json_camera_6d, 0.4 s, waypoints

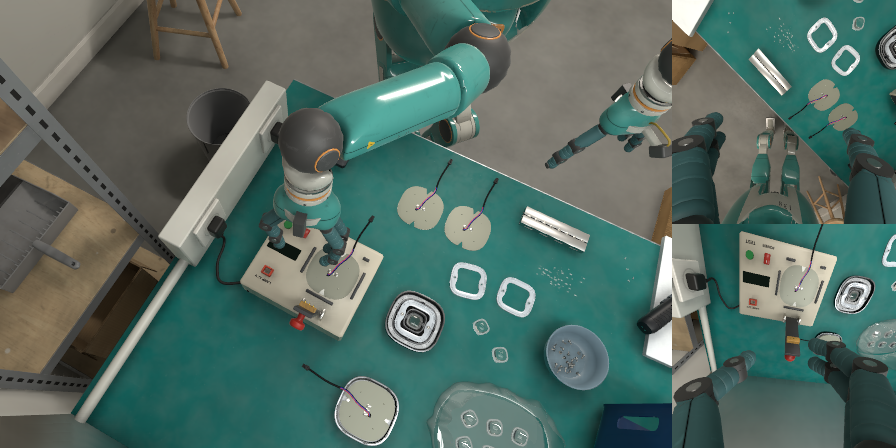R -48 35 723, -9 54 83, 97 23 -5, 57, tips 0 -40 146, 12 34 147, -12 34 147. L 445 -127 824, -5 36 93, -95 27 -15, 126, tips 0 75 145, 12 -74 147, -12 -74 147. Camera 990, 4 -36 -93
{"right": {"position": [-0.048, 0.035, 0.723], "rotation": [0.222, -0.806, 0.549, 0.971, 0.233, -0.052], "gripper": 0.057, "thumb": [0.000, -0.040, 0.146], "index": [0.012, 0.034, 0.147], "middle": [-0.012, 0.034, 0.147]}, "left": {"position": [0.445, -0.127, 0.824], "rotation": [0.310, 0.893, -0.327, -0.950, 0.274, -0.151], "gripper": 0.126, "thumb": [0.000, 0.075, 0.145], "index": [0.012, -0.074, 0.147], "middle": [-0.012, -0.074, 0.147]}}

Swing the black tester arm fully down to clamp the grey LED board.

{"right": {"position": [-0.079, 0.153, 0.738], "rotation": [0.459, -0.644, 0.612, 0.876, 0.441, -0.194], "gripper": 0.050, "thumb": [0.000, -0.035, 0.145], "index": [0.012, 0.033, 0.147], "middle": [-0.012, 0.033, 0.147]}, "left": {"position": [0.445, -0.127, 0.824], "rotation": [0.310, 0.893, -0.327, -0.950, 0.275, -0.151], "gripper": 0.126, "thumb": [0.000, 0.075, 0.145], "index": [0.012, -0.074, 0.147], "middle": [-0.012, -0.074, 0.147]}}
